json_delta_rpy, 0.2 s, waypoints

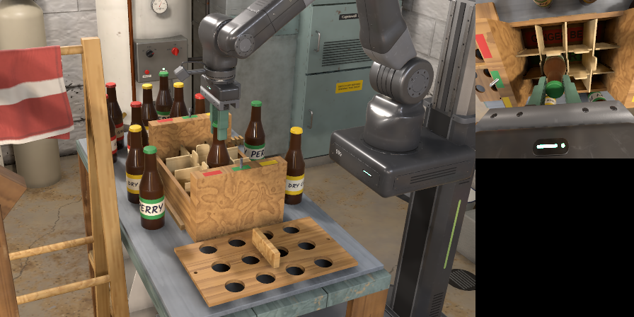R 556 -13 210, 0 0 -100, 0 -100 0, 29. Base. Camera 1050 1099 741, -39 -81 -44, -90 43 3

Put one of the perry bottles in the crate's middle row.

{"arm": {"position": {"x": -0.3, "y": 0.7, "z": -14.4}, "grip": 0.00}}
